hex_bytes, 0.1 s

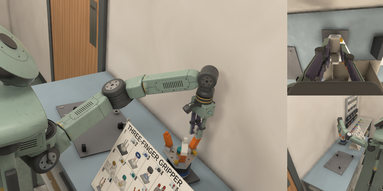R 283 803 1075, 1 100 1, 47 0 -88, 21. Base. Camera 1014, 5 52 85, 100 -9 0

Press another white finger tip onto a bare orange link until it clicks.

8008017E6800800800E9B800800800
